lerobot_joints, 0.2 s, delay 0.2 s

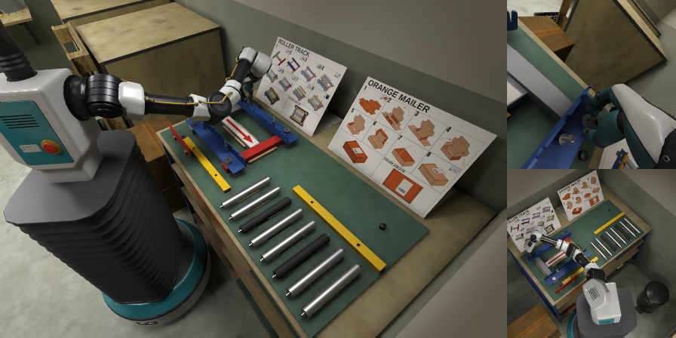R joints 37 55 65 79 -87 -61, 486 -560 63, 0 -1 -100, 74 68 0, 26, tips 10 25 125, 23 66 125, 6 65 125, -10 41 66, -21 39 60. Torso joints 273. Base. Camera -639 -605 757, 69 3 -73, -3 -100 -6
{"j1.pos": 36.7, "j2.pos": 55.5, "j3.pos": 64.7, "j4.pos": 79.2, "j5.pos": -86.9, "j6.pos": -60.7, "grip.pos": 27, "thumb_x.pos": 10.3, "thumb_y.pos": 24.8, "thumb_z.pos": 124.5, "index_x.pos": 23.4, "index_y.pos": 65.9, "index_z.pos": 124.9, "middle_x.pos": 6.2, "middle_y.pos": 65.4, "middle_z.pos": 125.0, "ring_x.pos": -10.2, "ring_y.pos": 40.6, "ring_z.pos": 66.0, "little_x.pos": -21.3, "little_y.pos": 38.8, "little_z.pos": 59.9, "t1.pos": 272.6, "forward.pos": 0.0, "left.pos": 0.0, "turn_left.pos": 0.0}

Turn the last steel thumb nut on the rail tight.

{"j1.pos": 29.6, "j2.pos": 58.8, "j3.pos": 72.1, "j4.pos": 84.4, "j5.pos": -83.2, "j6.pos": -56.4, "grip.pos": 20, "thumb_x.pos": 19.1, "thumb_y.pos": 31.8, "thumb_z.pos": 123.7, "index_x.pos": 23.8, "index_y.pos": 65.5, "index_z.pos": 124.8, "middle_x.pos": 6.2, "middle_y.pos": 65.3, "middle_z.pos": 124.8, "ring_x.pos": -10.2, "ring_y.pos": 40.6, "ring_z.pos": 66.0, "little_x.pos": -21.0, "little_y.pos": 38.8, "little_z.pos": 60.0, "t1.pos": 272.6, "forward.pos": -0.1, "left.pos": 0.1, "turn_left.pos": 0.0}
